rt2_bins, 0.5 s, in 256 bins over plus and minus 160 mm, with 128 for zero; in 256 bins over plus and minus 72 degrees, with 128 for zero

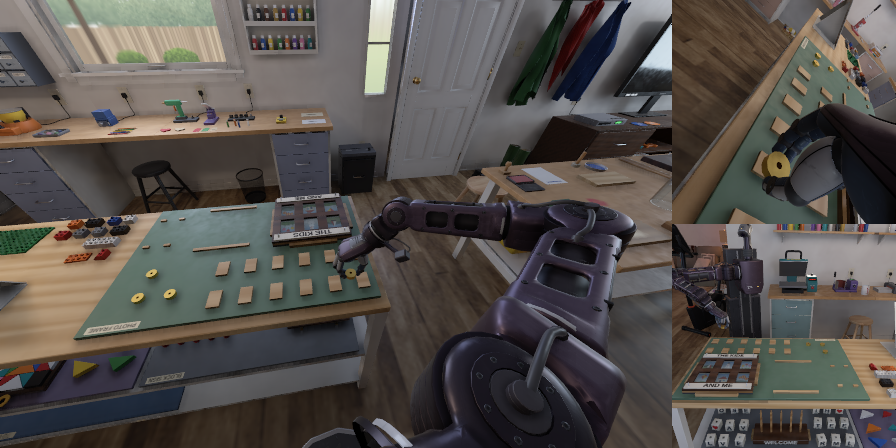R 362 -306 100, 0 0 -100, 58 81 0, 20, tips 13 22 104, 20 56 105, 5 55 105, -9 36 47, -18 35 43. Base. Camera 115 -57 564, 59 -48 -65, -63 -77 0

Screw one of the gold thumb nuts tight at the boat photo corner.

0 193 78 128 128 128 104 238 128 128 128 128 128 128 128 128 128 128 128 128 128 128 128 128 128 128
